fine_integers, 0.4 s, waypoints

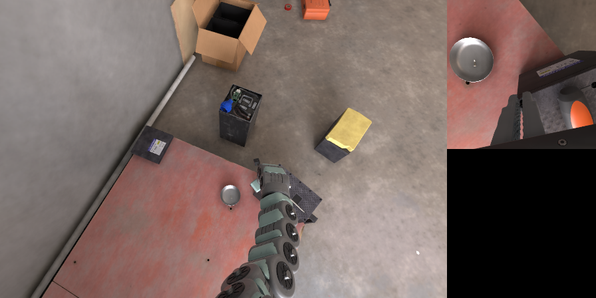R 396 -280 206, 0 0 -100, 19 -98 0, 7. Base. Head -26 69. Camera 270 -24 1288, 33 -16 -93, -43 -90 0
39572,-28012,20619,-31265,-3039,-19,665,0,0,0,-4491,11983

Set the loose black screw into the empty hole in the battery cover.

39487,-27925,20481,-31301,-2978,11,722,-15,37,5,-4489,11983
